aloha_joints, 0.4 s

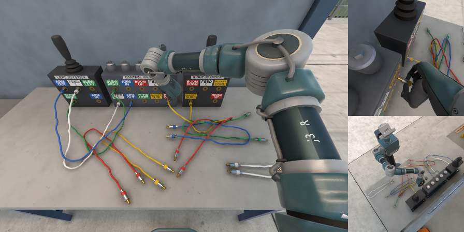R joints 107 8 -114 75 -93 81 -13, 652 32 114, 40 35 -85, 1 -93 -38, 1, tips 17 38 105, 18 62 107, 6 46 61, -10 44 55, -22 42 50. Torso joints 661. Base. Head 0 47. Camera 134 -2 522, 68 0 -73, 0 -100 0
[1.869, 0.144, -1.990, 1.312, -1.616, 1.410, -0.222, 0.01, 0.017, 0.038, 0.105, 0.018, 0.062, 0.107, 0.006, 0.046, 0.061, -0.010, 0.044, 0.055, -0.022, 0.042, 0.050, 0.661, 0.000, 0.000, 0.000, 0.000, 0.821]

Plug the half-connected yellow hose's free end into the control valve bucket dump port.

[1.860, 0.133, -1.990, 1.279, -1.616, 1.408, -0.241, 0.00, 0.019, 0.050, 0.098, 0.021, 0.049, 0.101, 0.006, 0.046, 0.062, -0.010, 0.044, 0.056, -0.022, 0.042, 0.051, 0.661, 0.000, 0.000, 0.000, -0.001, 0.821]
